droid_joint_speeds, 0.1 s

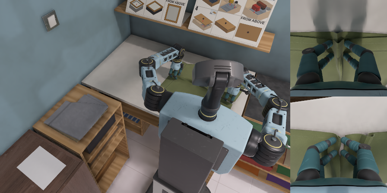R joints 79 6 -92 54 82 -81 -129, 558 -31 15, 0 0 -100, -100 3 0, 9, tips 19 -13 130, 19 13 130, -19 13 130, -19 -11 129. L joints 73 45 -81 59 -99 81 11, 575 366 16, 1 0 -100, 100 -4 1, 26, tips 18 21 131, 19 -21 131, -19 -20 131, -19 20 130. Torso joints 655. Base. Camera -476 -71 1072, 55 36 -75, 54 -84 -2

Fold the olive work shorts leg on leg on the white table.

[0.04, 0.05, 0.04, 0.08, 0.03, -0.07, 0.06, 0.87, 0.000, -0.015, 0.000, 0.000, 0.017, -0.001, 0.000, 0.015, 0.002, 0.000, -0.013, -0.001, 0.00, 0.02, 0.00, 0.03, 0.00, 0.00, 0.02, 0.90, 0.000, 0.000, 0.000, 0.000, 0.000, 0.000, 0.000, -0.010, 0.003, 0.000, 0.000, 0.000, 0.001, 0.000, 0.000, 0.00]
